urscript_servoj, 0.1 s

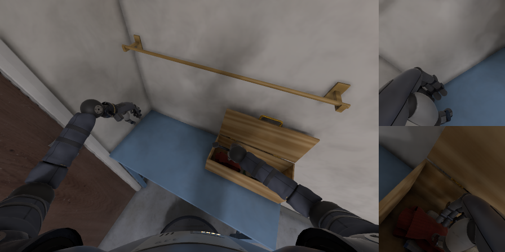R joints 16 33 -48 92 2 -70 77, 486 -230 91, -6 3 -100, 89 -45 -7, 20, tips 15 29 125, 21 64 125, 4 65 125, -13 65 122, -28 67 109. L joints 26 39 -21 89 59 -58 -13, 604 273 278, 8 -14 -99, -88 45 -14, 24, tips 15 -27 124, 21 -66 125, 4 -66 126, -13 -66 122, -28 -69 109. Torso joints 892. Base. Head 0 52. Camera 125 0 836, 61 0 -79, 0 -100 0
servoj([0.2822, 0.5772, -0.8406, 1.6105, 0.0325, -1.2149, 1.3424]) # right
rq_move(201) # right
set_thumb([0.015, 0.029, 0.125]) # right
set_index([0.021, 0.064, 0.125]) # right
set_middle([0.004, 0.065, 0.125]) # right
set_ring([-0.013, 0.065, 0.122]) # right
set_little([-0.028, 0.067, 0.109]) # right
servoj([0.4610, 0.6826, -0.3609, 1.5460, 1.0253, -1.0202, -0.2325]) # left
rq_move(191) # left
set_thumb([0.015, -0.027, 0.124]) # left
set_index([0.021, -0.066, 0.125]) # left
set_middle([0.004, -0.066, 0.126]) # left
set_ring([-0.013, -0.066, 0.122]) # left
set_little([-0.028, -0.069, 0.109]) # left
set_torso([0.892])
set_base([0.000, 0.000, 0.0000])
set_head([-0.0001, 0.9092])

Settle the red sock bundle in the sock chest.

servoj([0.2811, 0.5742, -0.8413, 1.6016, 0.0294, -1.2076, 1.3437]) # right
set_little([-0.028, 0.066, 0.109]) # right
rq_move(190) # left
set_thumb([0.015, -0.026, 0.125]) # left
set_index([0.021, -0.067, 0.126]) # left
set_middle([0.004, -0.067, 0.126]) # left
set_little([-0.028, -0.069, 0.110]) # left
set_base([0.000, 0.000, 0.0003])
